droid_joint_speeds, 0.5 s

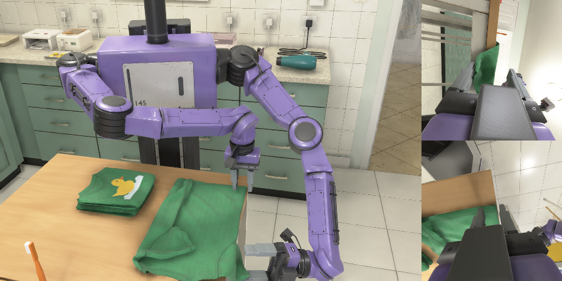R joints 84 -23 79 80 -67 -94 -30, 271 229 820, 1 3 -100, 30 95 4, 35. L joints 58 37 72 43 60 -109 -10, 540 199 786, 10 -98 19, -2 19 98, 75. Torso joints 702. Base. Camera 1202 82 1504, -87 5 -49, 7 100 -2

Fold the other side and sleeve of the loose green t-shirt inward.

[0.00, 0.00, 0.00, 0.00, 0.00, 0.01, -0.01, 0.63, 0.12, 0.10, -0.07, 0.12, -0.11, 0.10, -0.01, 0.23, 0.000, 0.000, 0.000, 0.000]
